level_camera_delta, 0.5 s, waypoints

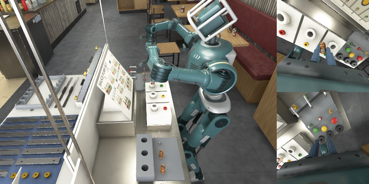R 61 650 1311, 0 100 0, 35 0 94, 27. L 58 677 1015, 0 100 -1, -29 1 96, 19. Base. Camera 913, -4 61 79, 100 6 0

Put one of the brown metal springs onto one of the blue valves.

R500500500500500500500 L497513555501500500481
